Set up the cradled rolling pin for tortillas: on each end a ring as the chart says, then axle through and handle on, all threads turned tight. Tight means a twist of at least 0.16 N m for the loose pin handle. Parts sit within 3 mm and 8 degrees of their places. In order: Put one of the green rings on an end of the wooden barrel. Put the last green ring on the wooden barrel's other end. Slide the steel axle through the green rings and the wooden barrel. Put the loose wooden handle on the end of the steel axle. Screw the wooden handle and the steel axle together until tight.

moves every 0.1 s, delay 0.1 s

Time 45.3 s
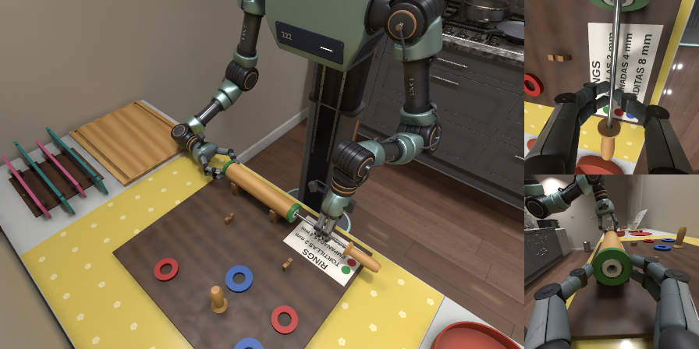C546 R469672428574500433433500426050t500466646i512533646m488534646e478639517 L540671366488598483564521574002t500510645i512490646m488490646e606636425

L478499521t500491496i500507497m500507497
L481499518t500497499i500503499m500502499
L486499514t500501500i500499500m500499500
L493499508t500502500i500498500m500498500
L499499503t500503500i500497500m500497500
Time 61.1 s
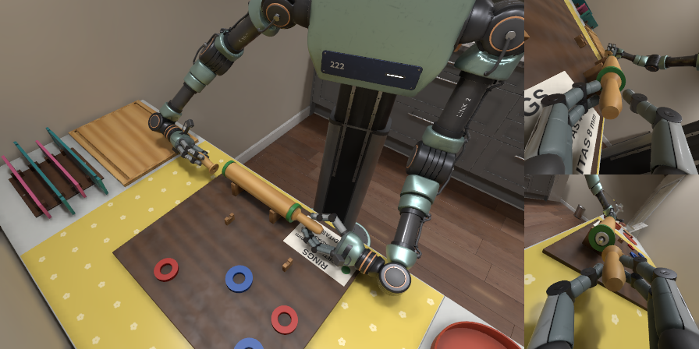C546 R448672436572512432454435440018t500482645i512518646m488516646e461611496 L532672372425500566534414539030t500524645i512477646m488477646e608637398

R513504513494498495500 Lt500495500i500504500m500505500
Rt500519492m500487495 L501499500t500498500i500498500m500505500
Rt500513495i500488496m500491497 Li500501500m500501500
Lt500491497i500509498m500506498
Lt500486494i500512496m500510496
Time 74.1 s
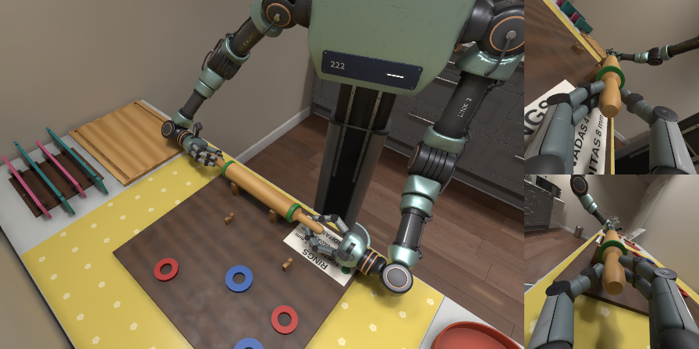C546 R459673437575500433439460432019t500482644i512517646m488518646e467615497 L533672372425500566550435557019t500518645i512483646m488482646e608637398

R500499500536500467500 L501500500458500537500
R500499501537500467500 L501500500459500538500
R500499500537500467500 L501500500458500538500
R500499500536500468500t500510496i500493498m500492498 L501500500459500537500t500490497i500507498m500508498
R500499500535500468500t500504499i500498499m500497499 L501500500460500536500t500497499i500502499m500503499
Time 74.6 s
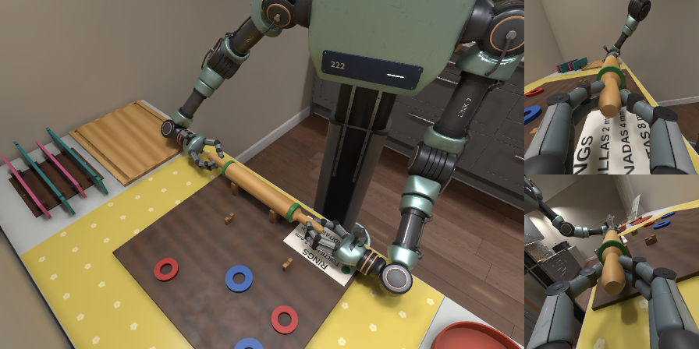C546 R459673437575500434441547434019t500482645i512517646m488518646e466615497 L533673372425500566563532571019t500518645i512483646m488482646e608637397

R501500501529500474500t500499500i500501500m500501500 L501499499468500529500t500501500i500499500m500499500
R501500501505500496500t500498500i500502500m500502500 L501499500495500505500t500502500i500498500m500498500
R501499501478500520500i500503500m500503500 L502499500524500478500t500502500i500498500m500497500
R501499500466500531500m500502500 L502498501538500465500
R502499500465500532500i500501500m500501500 L502498501541500464500
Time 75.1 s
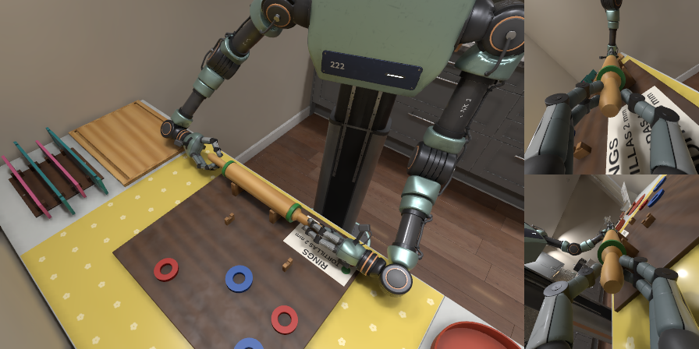C546 R459673437575500434453571447024t500479645i512519646m488520646e466615497 L533673372425500566552561559024t500521645i512481646m488480646e608637397

R502500501464500532500 L501498501542500463500
R501500501464500532500 L501499500541500463500i500499500
R501499500464500533500 L501499500541500463500t500501500i500498500
R502499500464500533500t500499501i500498501m500497501 L501499501541500463500t500497500i500503500m500504500
R502499501464500533500t500503499i500499500m500498500 L501498501541500463500t500498500i500501500m500502500
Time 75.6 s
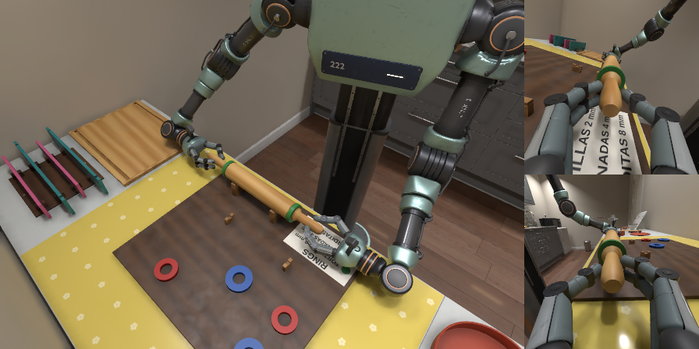C546 R459673437575500434434488426025t500479645i512520646m488521646e466615497 L533673372425500566562464570026t500522645i512479646m488478646e608637397

R501500501467500530500t500509497i500494498m500494498 L501498501538500465500t500493498i500505499m500505499
R501499500480500518500t500515494i500490496m500490496 L501499500523500479500t500499500i500500501m500501500
R501499500497500503500t500514495i500489496m500490496 L501499500504500497500t500495499i500504499m500505499
R501499501515500486500m500491497 L502499500483500516500t500490497i500508498m500510497
R501498501529500474500t500512496i500490497 L502500501467500531500t500486495i500511496m500512496
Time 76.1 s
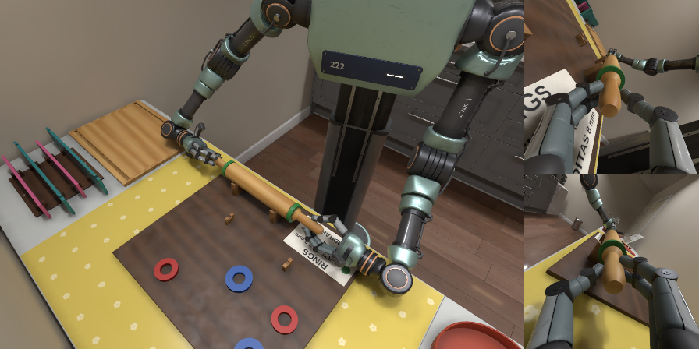C546 R459673437575500434449436443019t500482644i512518645m488518645e466616496 L533672372425500566534414538022t500519645i512481647m488480647e608637397

R501498501535500469500 L502500501459500537500
R501498501536500468500 L501500500458500537500t500486495i500512496m500512496
R501498500535500468500 L501500500459500537500
R501499500535500468500 L501500500459500538500
R501499500536500468500 L502499500459500537500
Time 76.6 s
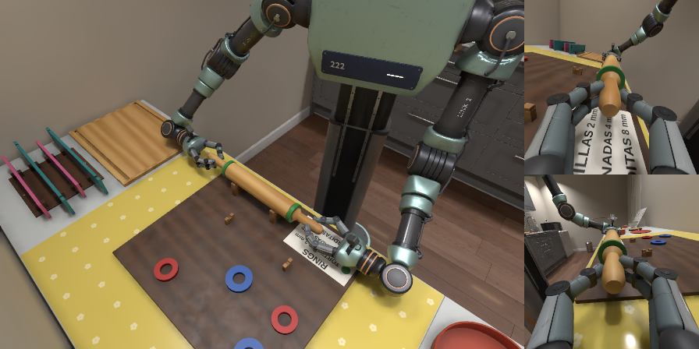C546 R459673437575500434434504425019t500482644i512518646m488518645e466615497 L533673372425501566565482574018t500518645i512482646m488482646e608637397

R501499500536500468500t500509497i500493498m500493498 L501499500460500537500t500490496i500508497m500509497
R500499500534501469500t500503499i500498499m500498499 L501500500461500536500t500496499i500503499m500503499
R500499500528501475500t500499500i500501500m500501500 L501499500467500530500t500501500i500499500m500499500
R501499500504500497500t500498500i500503500m500503500 L501499500495500504500t500502500i500498500m500498500
R501499501479500519500 L501499500524500478500t500503500i500497500m500497500
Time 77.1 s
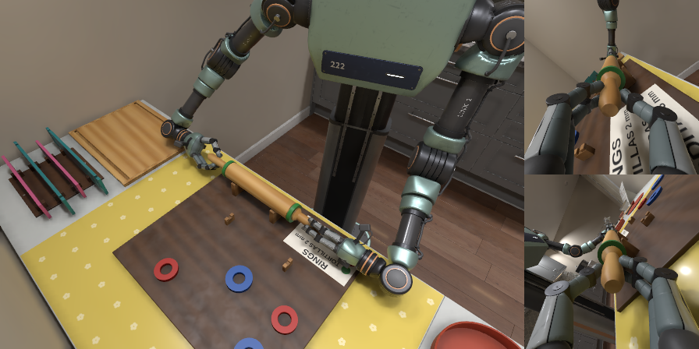C546 R459673437575500433463583458021t500480645i512518646m488518646e466615497 L533673372425500566542578547020t500519645i512481646m488481646e608637397

R502499501466500530500 L501499500539500465500
R502500501464500533500 L502498501541500463500m500498500
R502500500464500533500t500501499 L502498501541500463500m500499500
R501499501465500532500 L502499501541500463500
R501499500464500533500 L501499501542500462500t500501500
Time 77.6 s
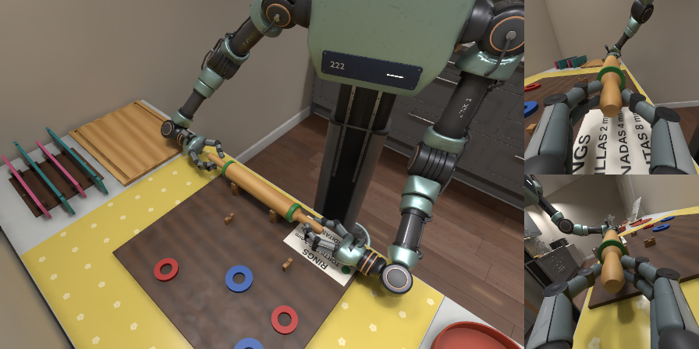C546 R459673437575500433435524428025t500479645i512521646m488520646e466615497 L533672372425500566566505575026t500522645i512479646m488478646e608637397

R501499500464500533500t500502501i500498501m500498501 L501499500542500463500t500496500i500503500m500504500
R501500500464500533500t500498501i500497501m500497501 L501498500541500463500t500497500i500501500m500502500
R501500500467500530500t500497501i500496501m500497501 L501498500537500466500t500493498i500505499m500505499
R502499501480500518500t500502499i500499499m500499499 L501499501523500479500t500488496i500509498m500509497
R502499501498500503500t500509497i500495498m500496498 L501499501503500497500t500486495i500511497m500512496
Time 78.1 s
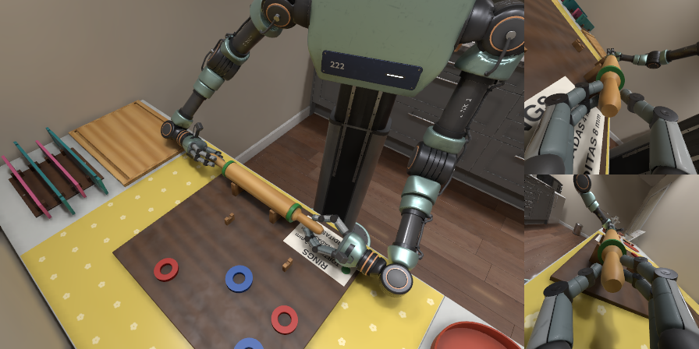C546 R459673437575500433447440441024t500478645i512519647m488518647e466616496 L533672372425500566537417542022t500520645i512480646m488480647e608637397

R501499501516500486500t500514495i500492496m500493497 L502500501482500516500t500487495
R501498501529500474500t500509497i500493497m500495498 L502500501467500531500t500491497i500507498m500509498
R501498501534500469500t500509498i500492498m500493498 L502500500461500536500
R501498501535500468500i500492498m500492498 L502500500459500537500t500490496m500509497
R501498500535500468500t500510497 L502500500459500537500
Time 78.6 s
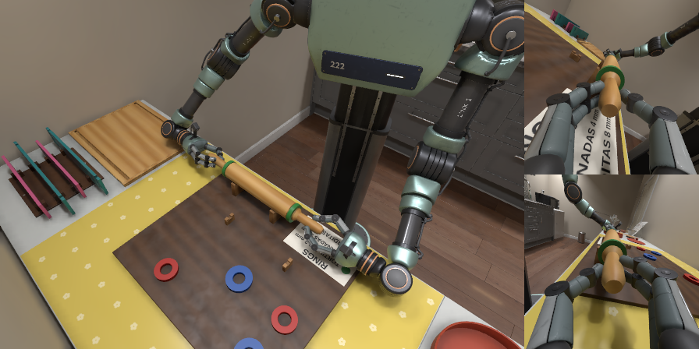C546 R459673437575500433435477427019t500482644i512518646m488517646e466615497 L533672372425500566558452566019t500519645i512482646m488481646e608637397

R501498500536500467500t500511496i500491497m500491497 L502500500458500538500t500489496i500508498
R501498501535500468500 L501500500459500537500
R501498501535500468500t500509497i500493498m500493498 L501499500460500537500t500492497i500506498m500507498
R500499500535500468500t500503499i500498499m500498499 L501499500460500536500t500497499i500502499m500502499
R500499500529500474500t500499500i500501500m500501500 L501499500467500530500t500501500i500499500m500499500
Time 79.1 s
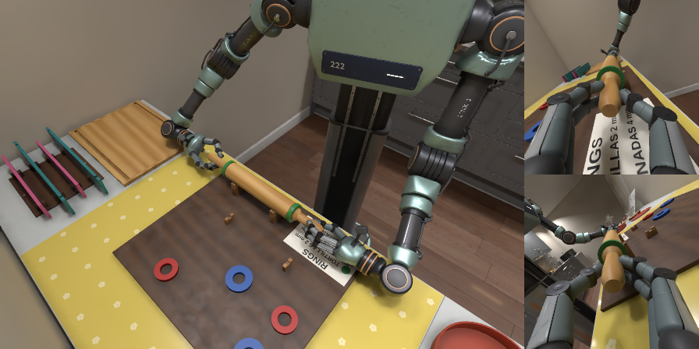C546 R459673437575500434448562441019t500482645i512518646m488517646e466615497 L533673372425500566557551564019t500519645i512482646m488481646e608637397

R501499500505500496500t500498500i500502500m500502500 L501499500494500505500t500502500i500497500m500498500
R501499501478500520500t500498500i500503500m500503500 L501499500524500478500t500502500i500497500m500497500
R502499501466500531500 L502499501538500465500
R502500501464500533500 L502498501542500463500t500501500
R502500501465500532500 L502498501541500464500i500499500
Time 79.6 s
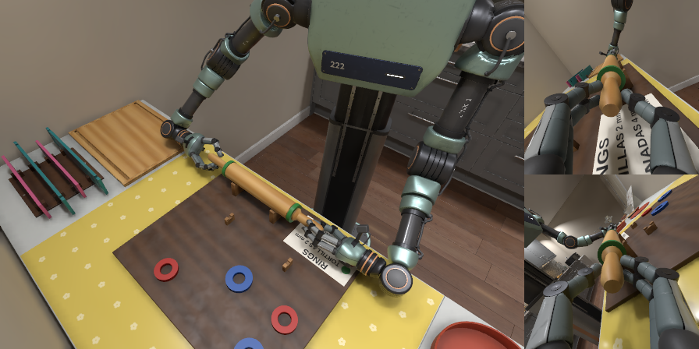C546 R459673437575500434445556438025t500478645i512521646m488520646e466615497 L533673372425501566560544567025t500522645i512480646m488479646e608637397

R502499500464500532500 L501499500541500463500
R501499500464500533500i500501500m500501500 L501499500541500462500t500501500i500499500
R501499500465500532500t500504500i500497500m500497500 L501499501541500463500t500496500i500504500m500504500
R501499501465500532500t500502500i500499500m500499500 L501499501541500464500
R501500501467500530500t500507498i500495499m500495499 L501498500538500466500m500504500
